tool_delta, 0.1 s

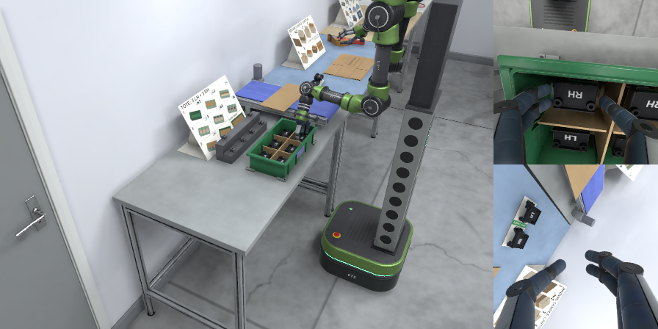R 556 837 2444, -87 47 15, -49 -76 -42, 28, tips 0 -23 146, 12 22 146, -12 22 146. L 266 1105 1799, 4 100 6, -49 8 -87, 70, tips 0 44 145, 12 -44 147, -12 -44 147. Base. Camera 2032, -1 58 81, 100 1 0

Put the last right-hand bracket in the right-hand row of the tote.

R500500500500500500501t500500500i500500500m500500500 L501503483500500500513t500508500i500494500m500494500 B500500500
